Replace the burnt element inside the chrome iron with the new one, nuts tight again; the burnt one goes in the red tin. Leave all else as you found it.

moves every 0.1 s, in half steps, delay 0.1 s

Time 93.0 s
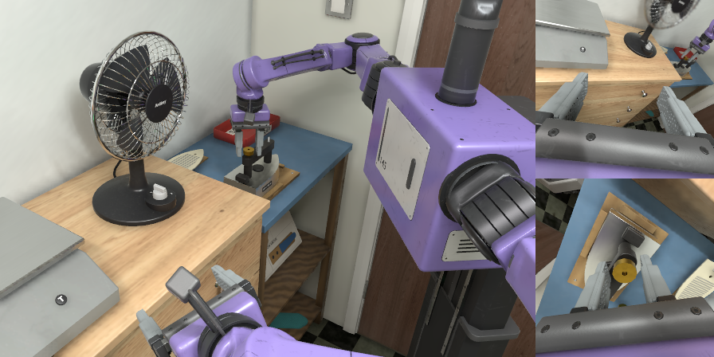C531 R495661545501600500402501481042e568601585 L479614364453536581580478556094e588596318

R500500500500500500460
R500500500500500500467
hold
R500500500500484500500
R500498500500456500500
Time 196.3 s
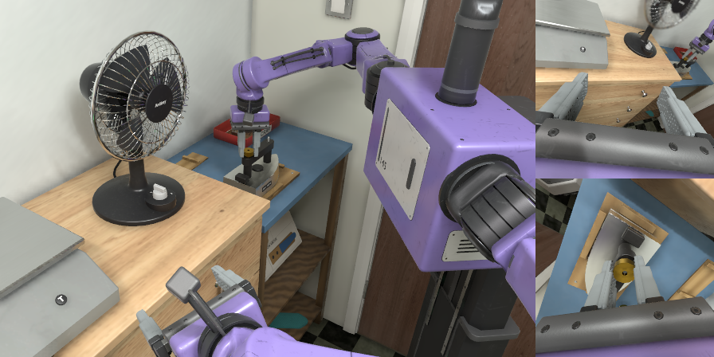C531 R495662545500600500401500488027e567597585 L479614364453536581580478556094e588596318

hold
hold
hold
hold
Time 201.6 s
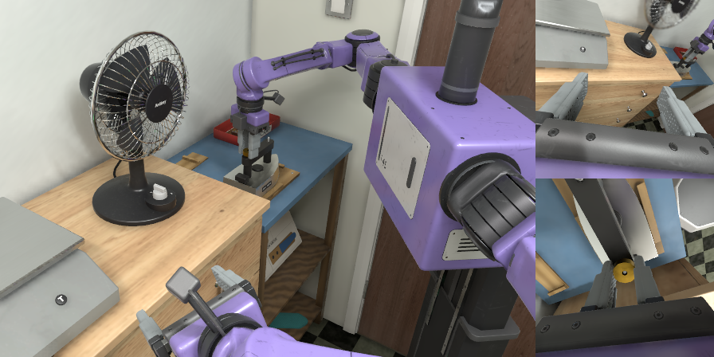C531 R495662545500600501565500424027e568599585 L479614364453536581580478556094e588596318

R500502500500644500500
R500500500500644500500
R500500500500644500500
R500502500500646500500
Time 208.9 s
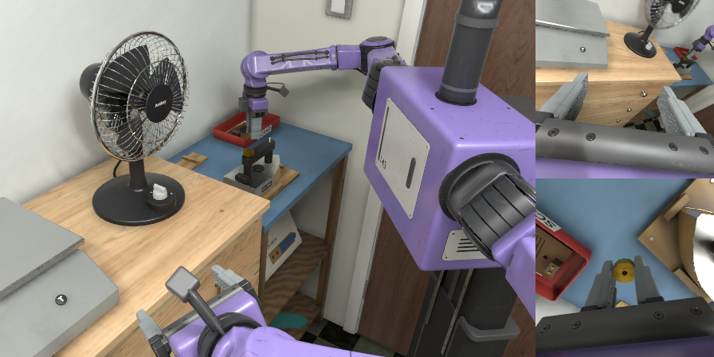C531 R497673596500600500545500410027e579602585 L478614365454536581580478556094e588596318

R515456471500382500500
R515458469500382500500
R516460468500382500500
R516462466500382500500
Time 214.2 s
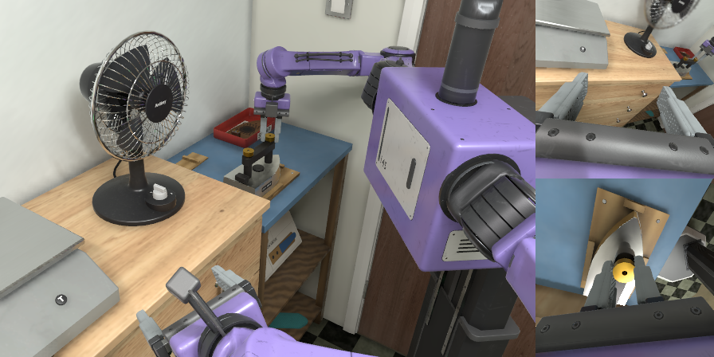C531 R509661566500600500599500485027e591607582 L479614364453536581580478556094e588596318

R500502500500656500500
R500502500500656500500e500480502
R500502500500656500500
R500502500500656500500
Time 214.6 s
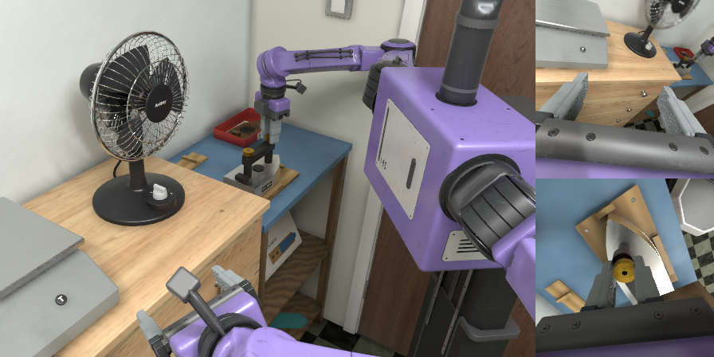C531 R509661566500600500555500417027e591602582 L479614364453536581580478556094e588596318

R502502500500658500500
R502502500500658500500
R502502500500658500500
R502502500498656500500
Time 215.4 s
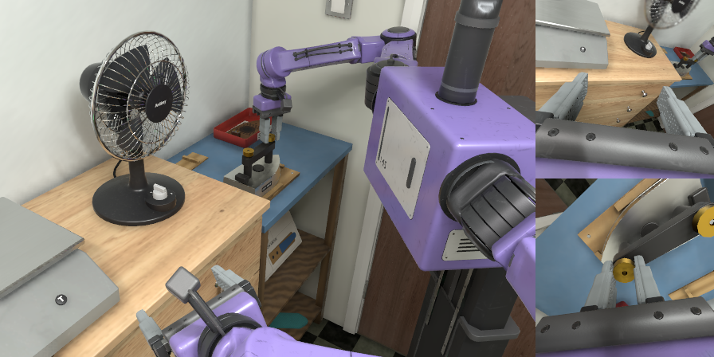C531 R509661566500600500412500453027e590594583 L479614364453536581580478556094e588596318

R500502500500602500500
R500502500500560500500
hold
hold
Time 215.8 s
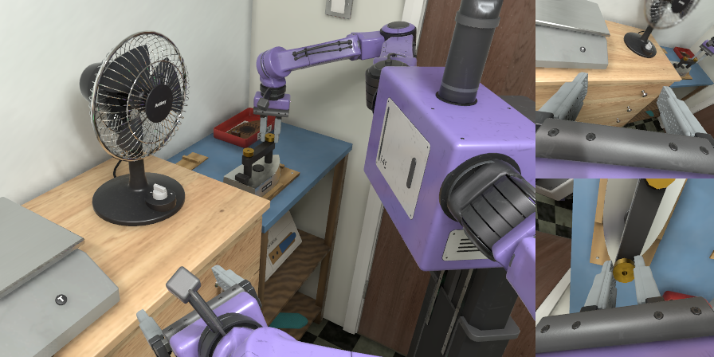C531 R509661566500600500401500513027e590592582 L479614364453536581580478556094e588596318

hold
hold
R500502500500500500515
Re504508501
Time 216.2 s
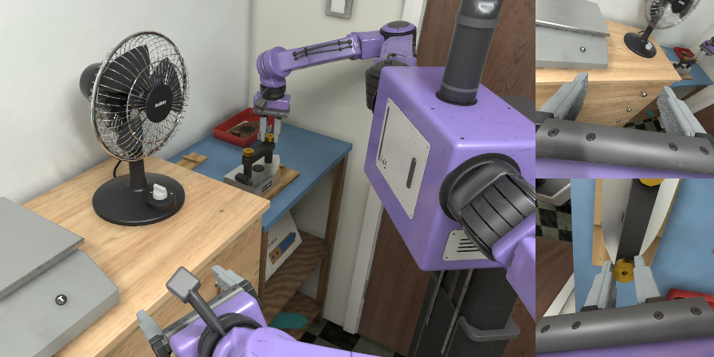C531 R509661566500600500402500517027e590591582 L479614364453536581580478556094e588596318

hold
R500500500
R500500500500494500500
R502500500500472500500
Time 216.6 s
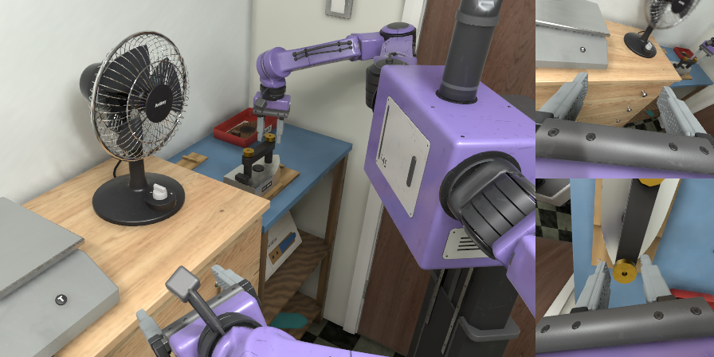C531 R509661566500600500402500518042e590592583 L479614365453536581580478556094e588595318

R500500500500442500500
R500500500500406500500
R500498500500382500500
R500498500500366500500
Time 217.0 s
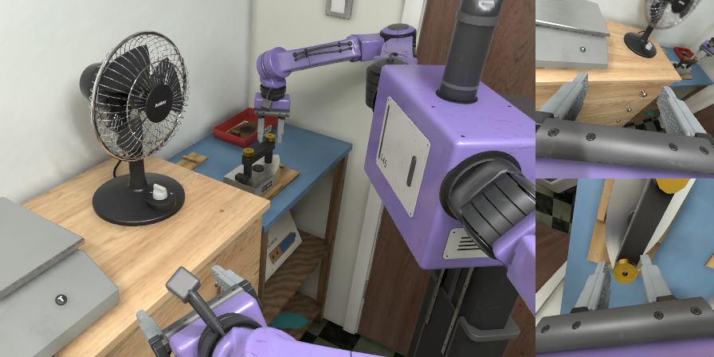C531 R509661566500600500400500494042e590593583 L479614364453536581580478556094e588595318

R500498500500358500500
R500500500500354500500
R500500500500354500500
R500500500500354500500e506528499
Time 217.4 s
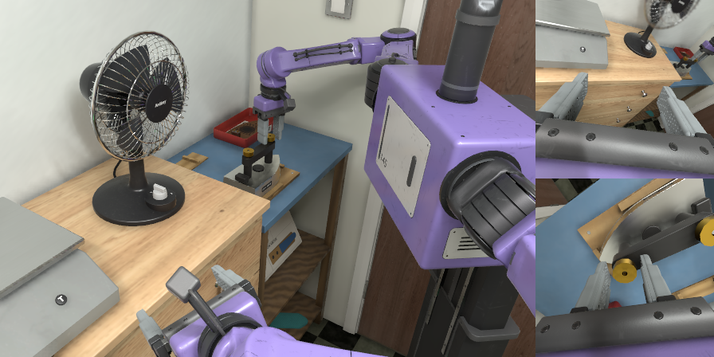C531 R509661566500600500430500429042e591596583 L479614364453536581580478556094e588595318

R500500500500354500500
R500500500500354500500
R500500500500354500500
R500500500500354500500
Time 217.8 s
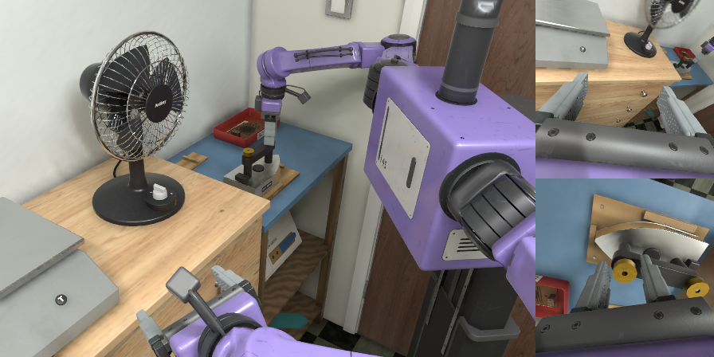C531 R509661566500600500500500400042e591600582 L479614364454536581580478556094e588596318

R500500500500354500500
R500498500500354500500
R500498500500354500500e502528498
R500498500500354500500
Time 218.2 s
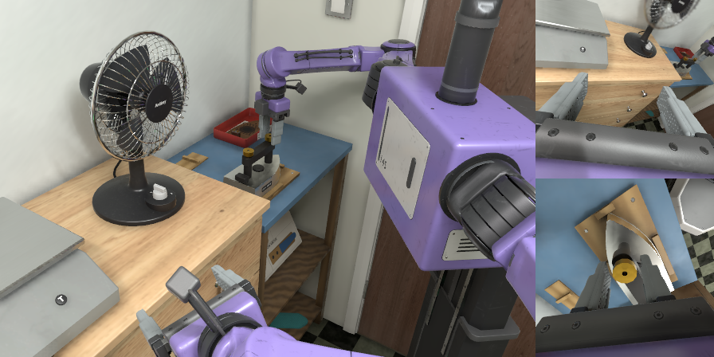C531 R509661566500600500570500429042e591603582 L479614364453536581580478556094e588596318

R500500500500354500500
R500500500500354500500
R502500500500354500500
R500500500500354502500
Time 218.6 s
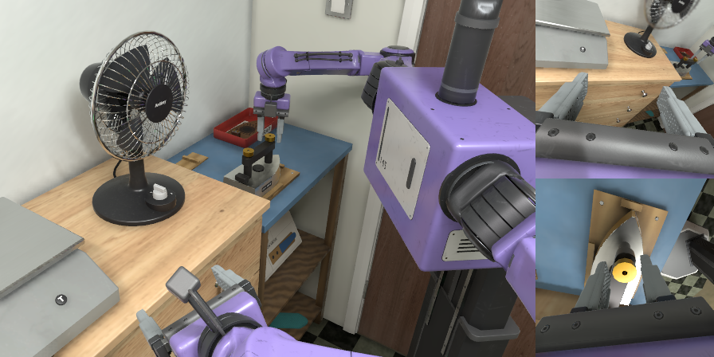C531 R509661566500600500600500499042e591607582 L479614364453536581580478556094e588596318

R500500500500354502500e503532493
R500500500500354500500
R500500500500358500500
R500500500500378500500
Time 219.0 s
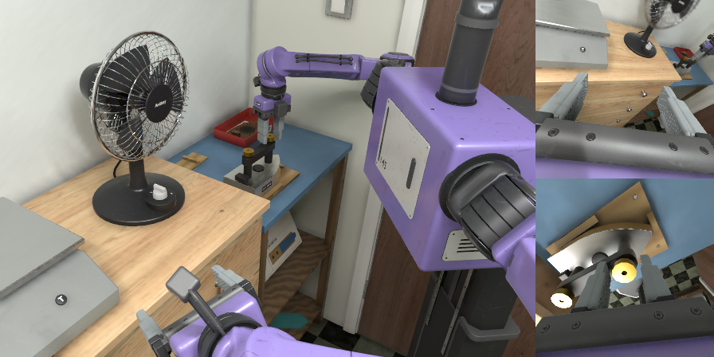C531 R509661566500600500572500569042e592612581 L479614364453536581580478556094e588596318

R500500500500404500500e499524494
R500500500500440500500
R500500500500468500500
hold
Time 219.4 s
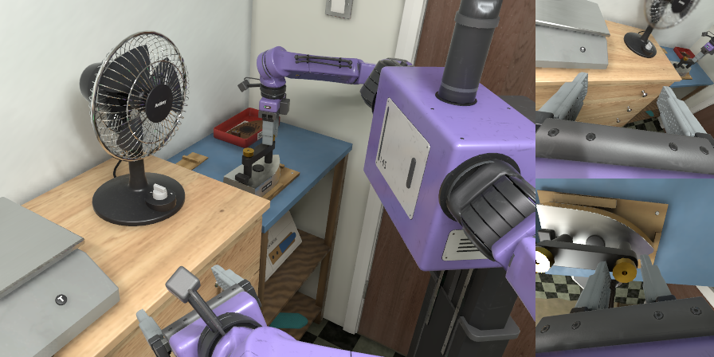C531 R509661566500600500523500597042e591615580 L479614364453536581580478556094e588596318

hold
hold
R500498500500500500460
R500498500500500500460
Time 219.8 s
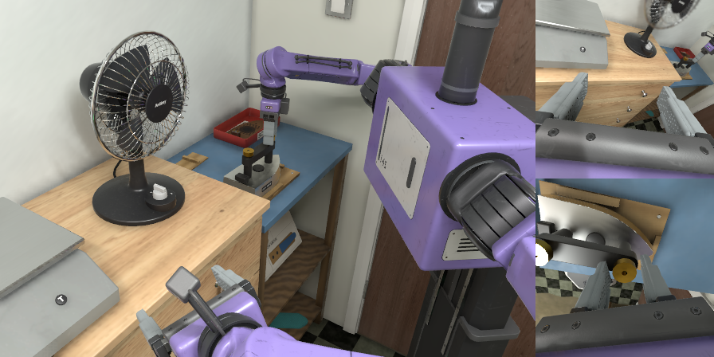C531 R509661566500600500517500599042e591616580 L479614364453536581580478556094e588596318

R500500500500500500473
hold
R500500500500508500500
R500500500500546500500
R500500500500590500500
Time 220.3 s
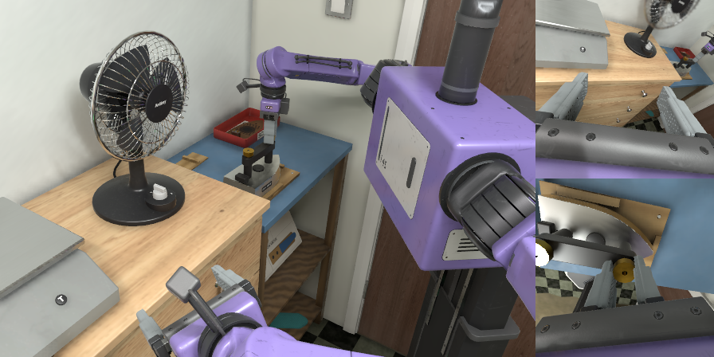C531 R509661566500600500518500598027e591616580 L479614364453536581580478556094e588596318

R500500500500626500500
R500500500500642500500e503474506
R500500500500650500500
R500500500500652500500
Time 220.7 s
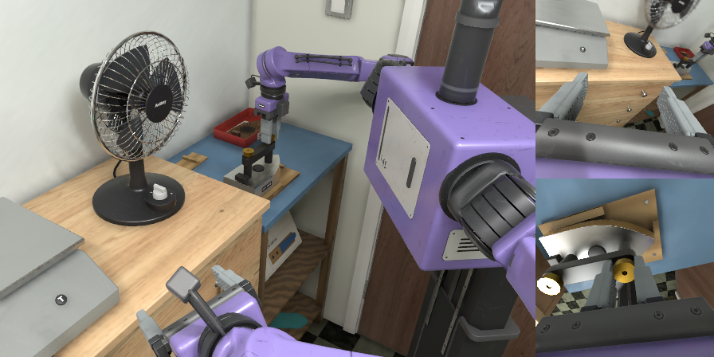C531 R509661566500600500566500575027e591612581 L479614364453536581580478556094e588596318

R500500500500654500500
R500500500500654500500
R500500500500654500500
R500500500500652500500e498480502
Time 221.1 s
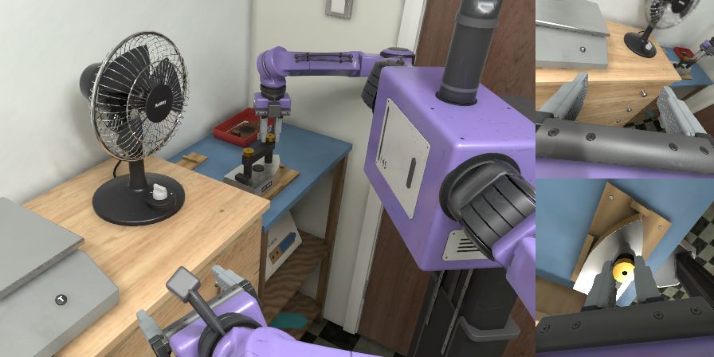C531 R509661566500600500600500503027e592607582 L479614364453536581580478556094e588596318

R500500500500652500500
R500500500500654500500
R500500500500654500500
R500500500500654500500
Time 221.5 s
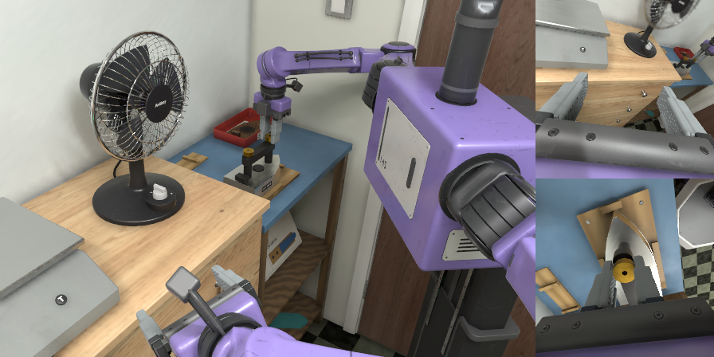C531 R509661566500600500571500430027e592604582 L479614365453536581580478556094e588596318

R500500500500654500500
R500500500500654500500
R502500500500654500500
R502500500500654500500
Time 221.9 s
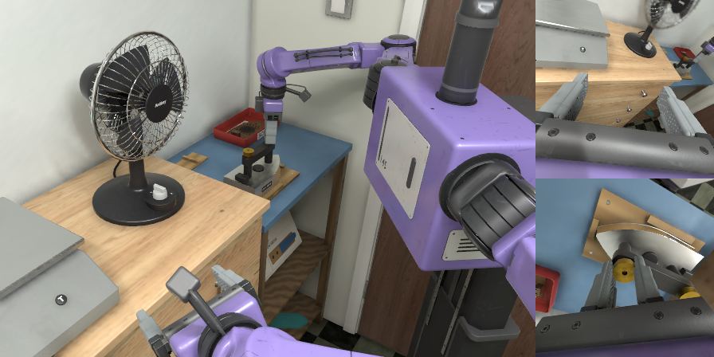C531 R509661566500600500497500400027e591599582 L479614365453536581580478556094e588596318

R502500500500654500500
R502500500500652500500
R500500500500652500500e496484501
R500500500500654500500
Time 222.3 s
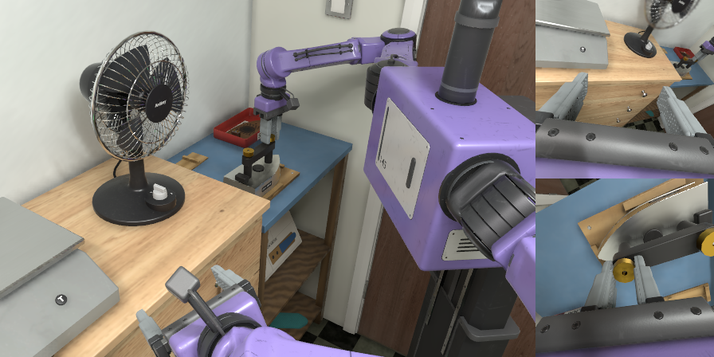C531 R509661566500600500425500434027e591595582 L478614365453536581580478556094e588596318

R500500500500654500500
R500500500500650500500
R500500500500628500500
R500500500500600500500
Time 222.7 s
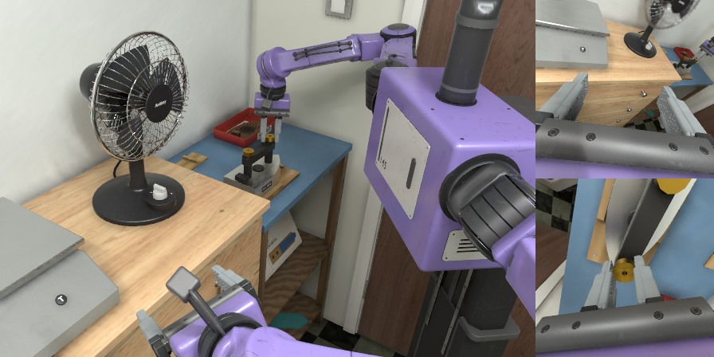C531 R509661566500600500400500509027e590592582 L479614364453536581580478556094e588596318

R500500500500564500500
hold
hold
hold
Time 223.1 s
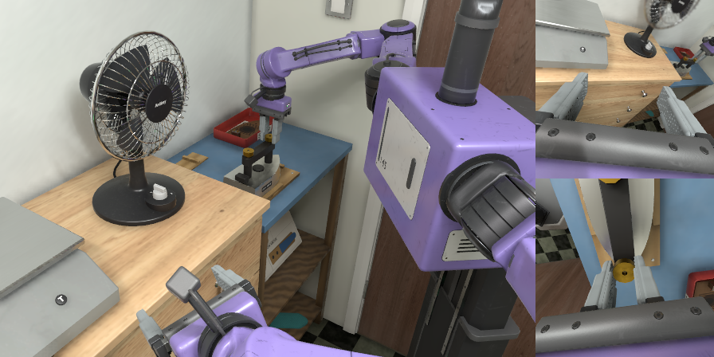C531 R509661566500600500414500550027e590590582 L479614364453536581580478556094e588596318

hold
hold
R500500500500500500515
hold
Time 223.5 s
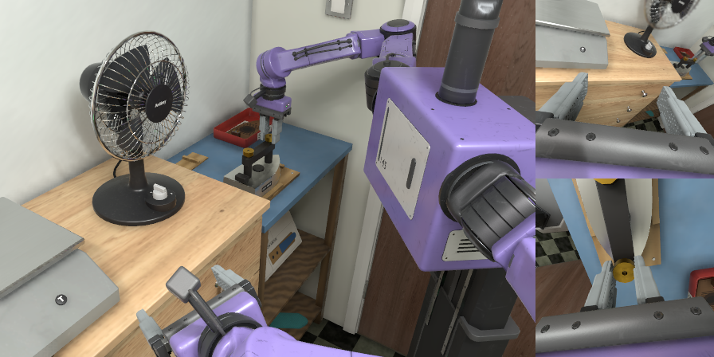C531 R509661566500600500415500552030e590590582 L479614364453536581580478556094e588596318

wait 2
R502500500500494500500
R502500500500454500500
R500500500500410500500
R500500500500372500500
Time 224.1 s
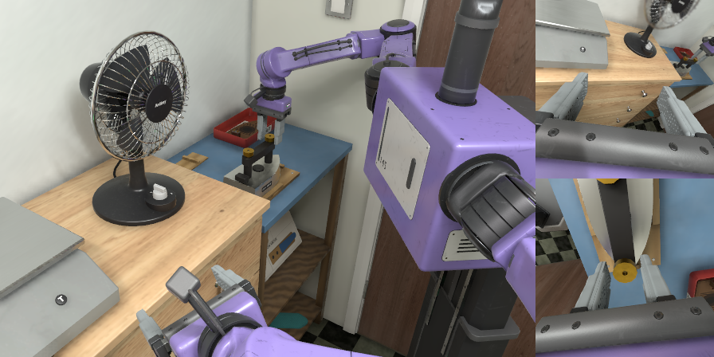C531 R509661566500600500412500548042e590591582 L479614364453536581580478556094e588596318

R500498500500354500500
R500500500500346500500
R500500500500344500500
R500500500500344500500
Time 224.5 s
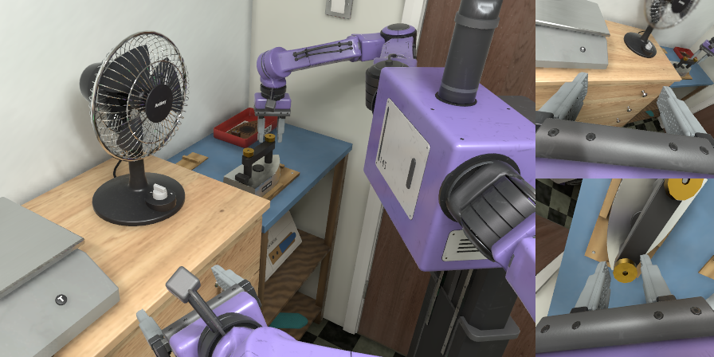C531 R509661566500600500402500479042e590593582 L479614364453536581580478556094e588596318

R500500500500344500500
R500500500500344500500e504530499 Le500498500
R500500500500344500500
R500500500500344500500
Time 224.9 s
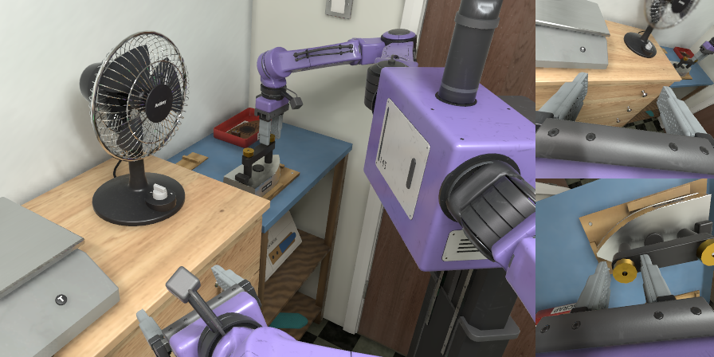C531 R509661566500600500450500414042e591597582 L479614364454536581580478556094e588596318

R500500500500344500500
R500500500500342500500
R500498500500342500500
R500500500500344500500
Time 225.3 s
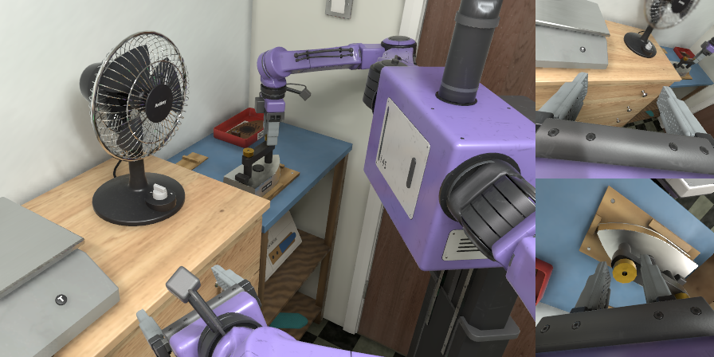C531 R509661566500600500530500405042e592601582 L479614365453536581580478556094e588596318

R500500500500344500500e502530498
R500500500500344500500
R500500500500344500500
R500500500500344500500
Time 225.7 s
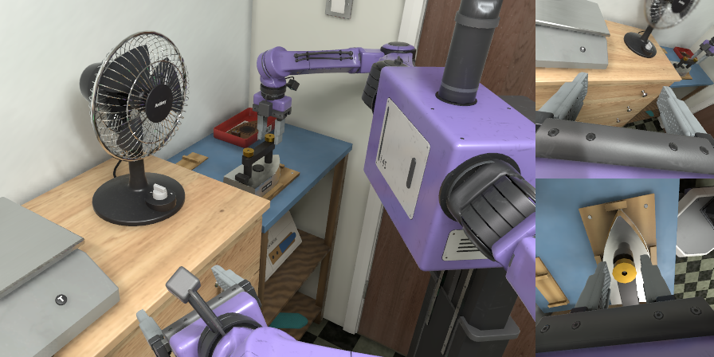C531 R509661566500600499591500458042e592605582 L479614364453536581580478556094e588596318

R500500500500344502500
R500498500500344502500e501534494
R500500500500342500500
R500500500500342500500
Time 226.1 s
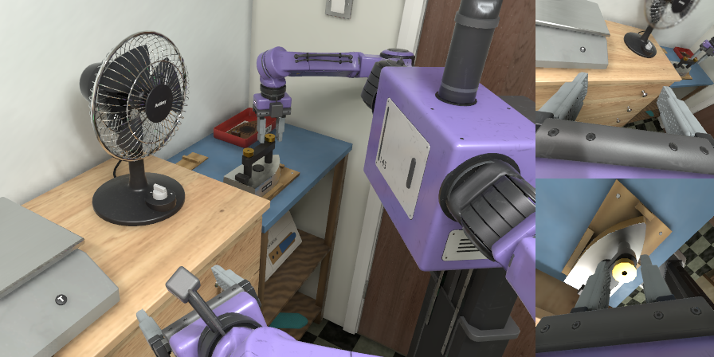C531 R509661566500600500592500539042e592609581 L479614364453536581580478556094e588596318

R500500500500342500500
R500500500500344500500e499536492
R500500500500350502500
R500500500500382502500
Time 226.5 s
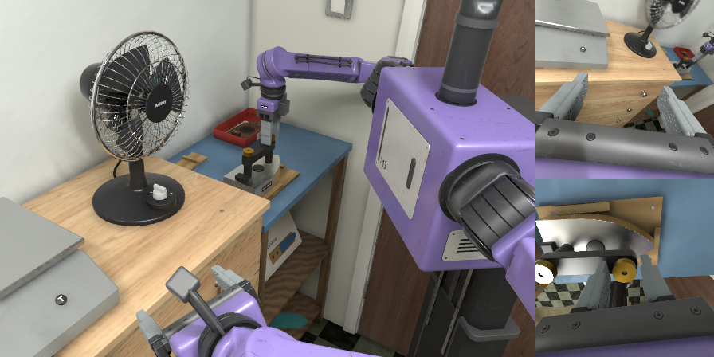C531 R509661567501600500532500595042e591614580 L479614364453536581580478556094e588596318

R500500500500420500500
R500500500500458500500
R500500500
hold
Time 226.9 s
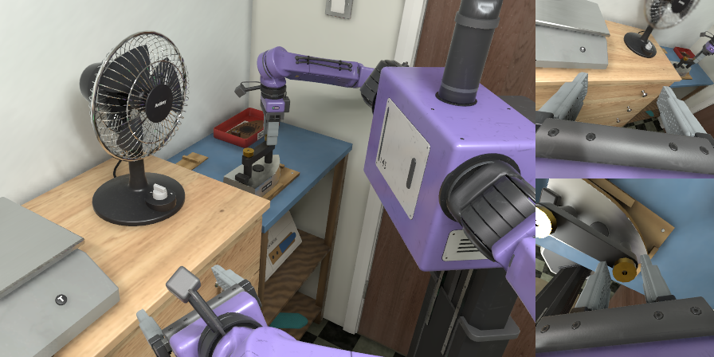C531 R509661566500600500480500598042e591618579 L479614364453536581580478556094e588596318

R500500500500498500460
R500500500500498500460
R500500500500500500460
hold
hold
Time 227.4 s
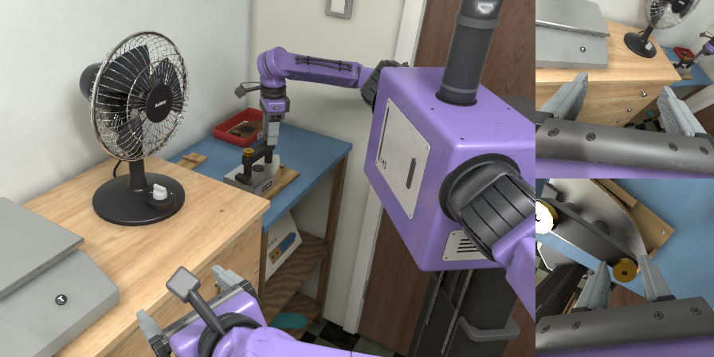C531 R509661566500600500477500597042e591618579 L479614364453536581580478556094e588596318

R500500500500500500470
R500500500500508500500
R500500500500546500500
R500500500500592500500
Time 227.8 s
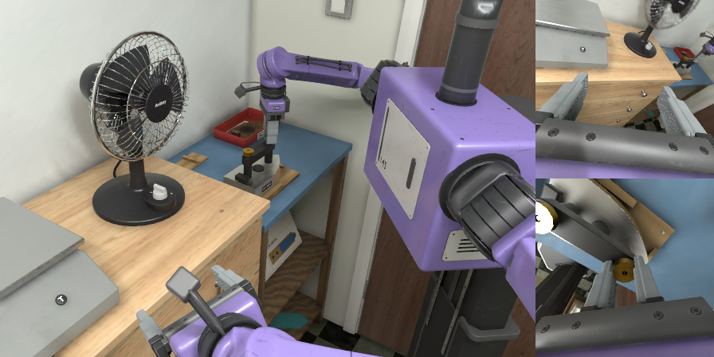C531 R509661566500600500478500597027e591618579 L479614364453536581580478556094e588596318

R500500500500628500500e503474506
R500500500500646500500
R500500500500652500500
R500500500500654500500
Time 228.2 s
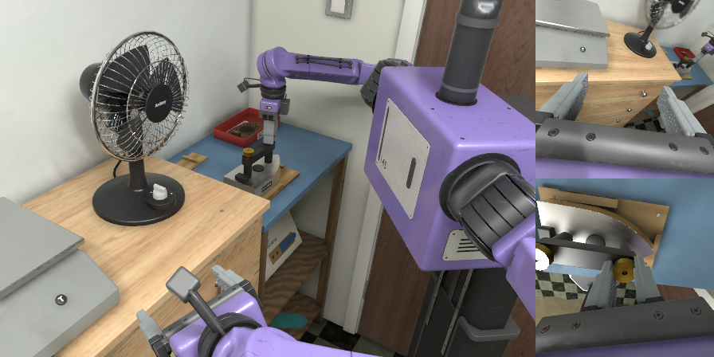C531 R509661566500600500532500595027e591615580 L479614364453536581580478556094e588596318

R500500500500656500500
R500500500500656500500e503472506
R500500500500656500500
R500500500500656500500
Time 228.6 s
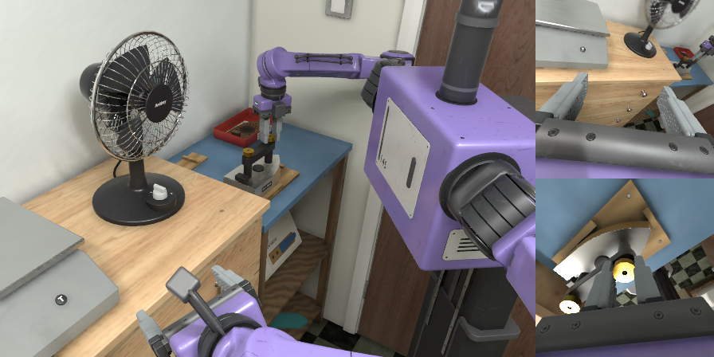C531 R509661566500600500591500541027e592609581 L479614364453536581580478556094e588596318

R500500500500658500500
R500500500500658500500
R500500500500658500500e498480502
R500500500500656500500
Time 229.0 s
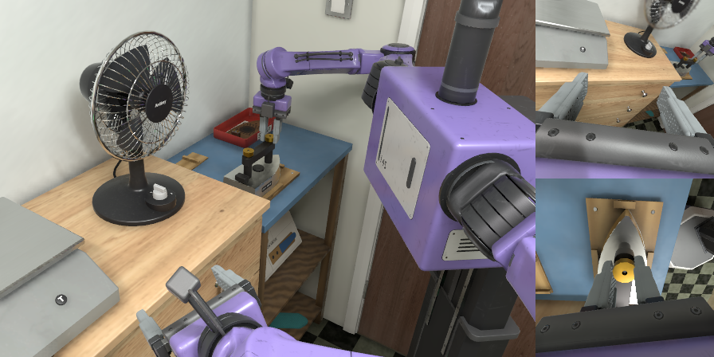C531 R509661566500600500591500459027e591605582 L479614364453536581580478556094e588596318

R500500500498656500500
R500500500498656500500
R500500500498656500500
R500500500500656500500
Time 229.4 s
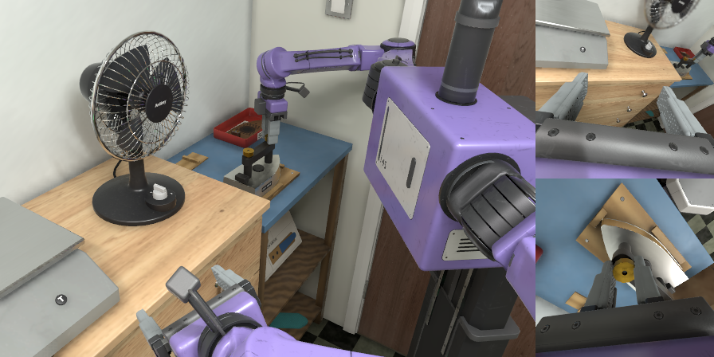C531 R509661566500600500531500405027e591601582 L479614364453536581580478556094e588596318

R500500500500658500500
R500500500500658500500
R500500500500658500500
R500500500500656500500
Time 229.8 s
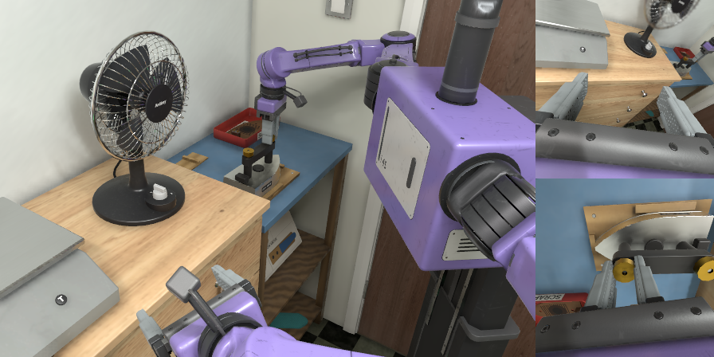C531 R509661566500600500451500413027e591597582 L479614365453536581580478556094e588596318

R500500500500656500500
R500500500500656500500
R500500500500656500500e500480500
R500500500500650500500
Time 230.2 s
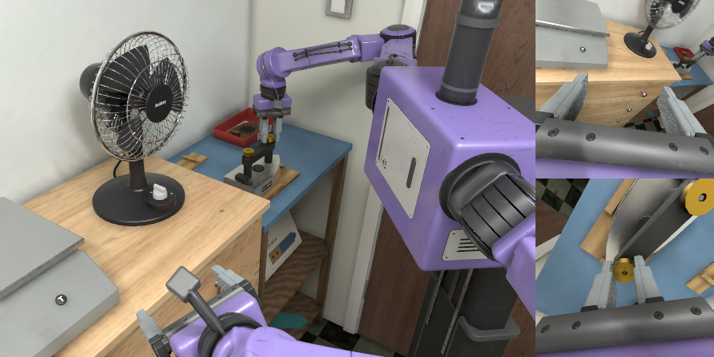C531 R509661567500600500402500478027e590593583 L479614365453536581580478556094e588596318

R500500500500620500500
R500500500500582500500
hold
hold
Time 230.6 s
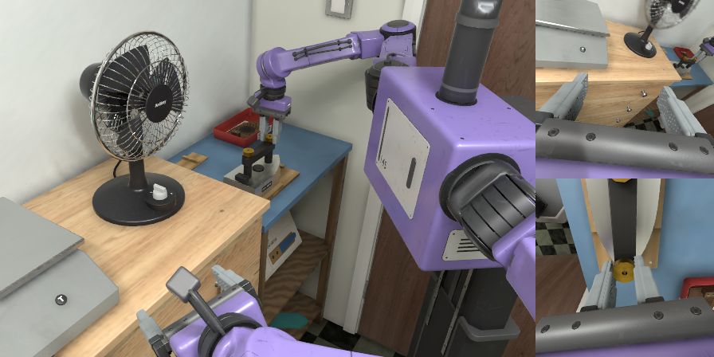C531 R509662567500600500411500545027e590591582 L479614364453536581580478556094e588596318

hold
hold
hold
R500500500500502500515
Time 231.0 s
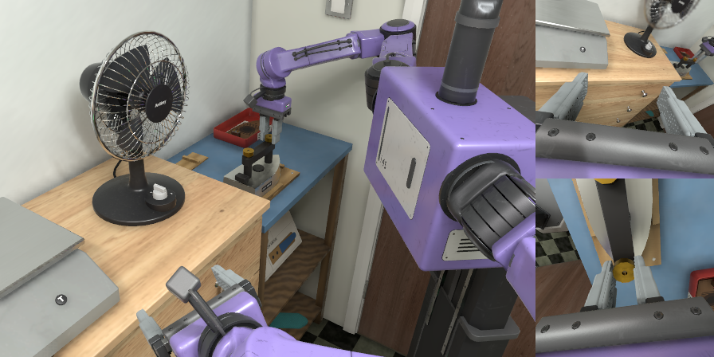C531 R509662567500600500415500552027e590590582 L479614364453536581580478556094e588596318

hold
hold
hold
R500500500500492500500
R500500500500452500500
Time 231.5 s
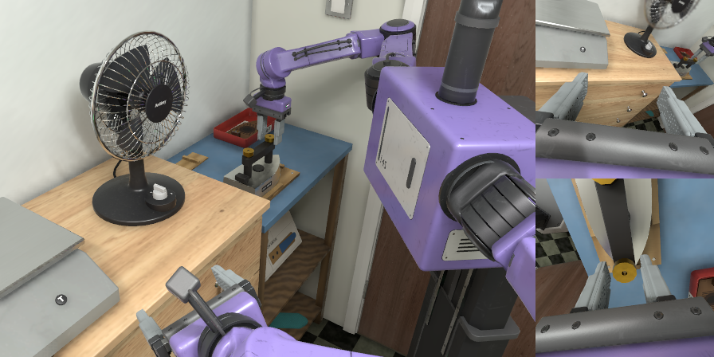C531 R509662566500600500415500553042e590590582 L479614364453536581580478556094e588596318

R500500500500408500500
R500500500500372500500
R500500500500354500500
R500500500500348500500
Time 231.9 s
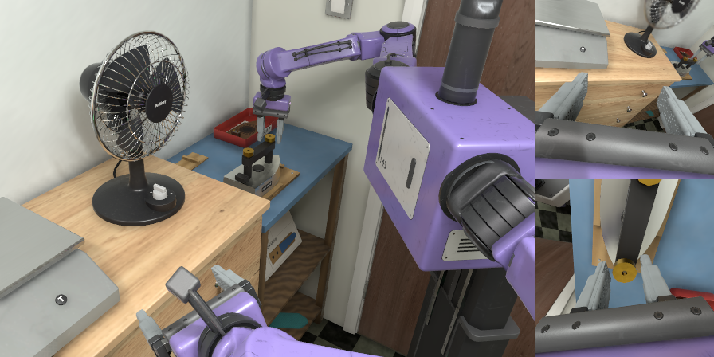C531 R509662566500600500400500509042e590592582 L479614364453536581580478556094e588596318

R500500500500344500500
R500500500500344500500e506530501
R500498500500344500500
R500500500500344500500
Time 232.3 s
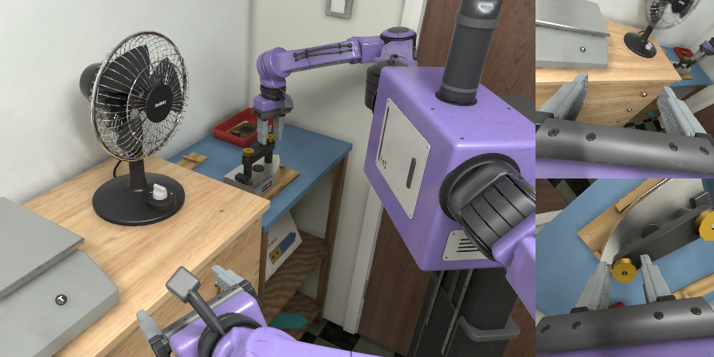C531 R509662566500600500426500433042e590595583 L479614364454536581580478556094e588596318

R502500500500342500500
R500500500500342500500
R500500500500342500500
R500500500500344500500
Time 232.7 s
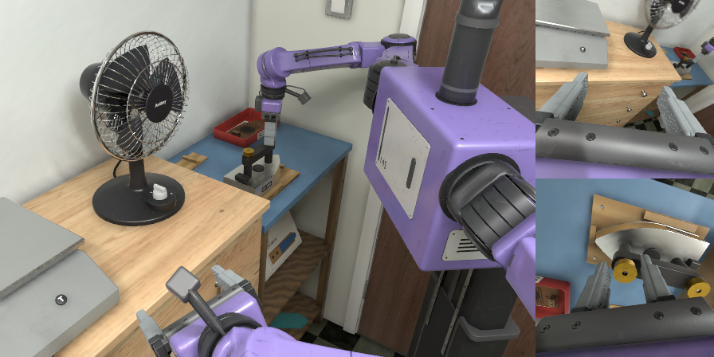C531 R509661567500600500500500400042e591599582 L479614364454536581580478556094e588596318

R500500500500344500500
R500500500500344500500e502530498
R500500500500344500500
R500500500500344500500
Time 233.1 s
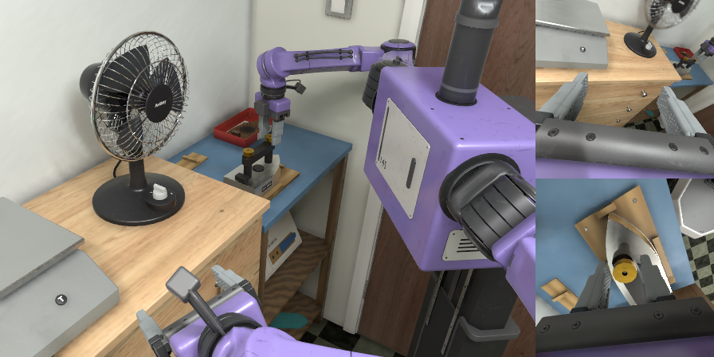C531 R509662566500600500574500433042e591603582 L479614364453536581580478556094e588596318

R500500500500344500500
R500498500500344500500
R500500500500344500500
R500500500500344502500e501532494
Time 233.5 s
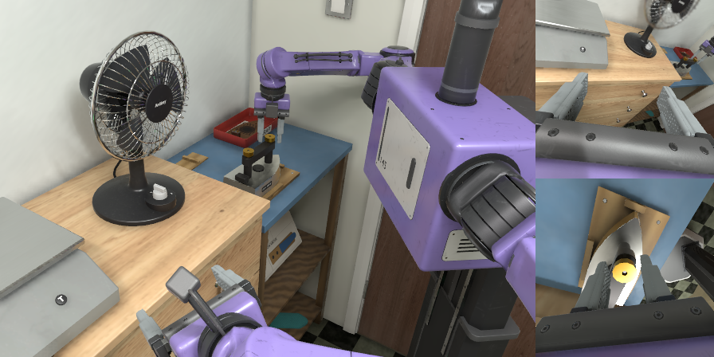C531 R509661566501600500600500509042e591607582 L479614364453536581580478556094e588596318

R502500500500344500500
R500500500500342500500
R500500500500342500500e497536493
R500500500500342500500
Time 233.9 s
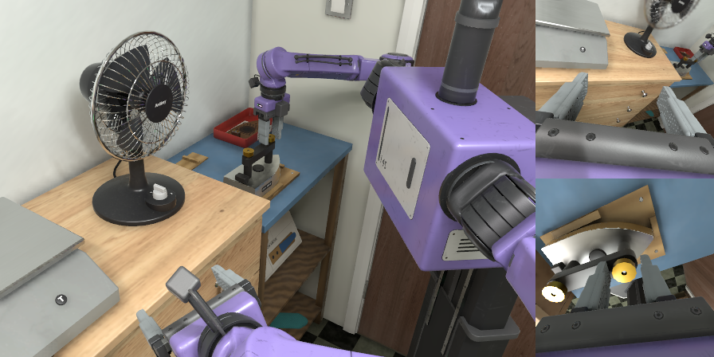C531 R509662567501600500560500580042e591611581 L479614364453536581580478556094e588596318

R500500500500350500500
R500500500500382500500
R500500500500420500500
R500500500500458500500
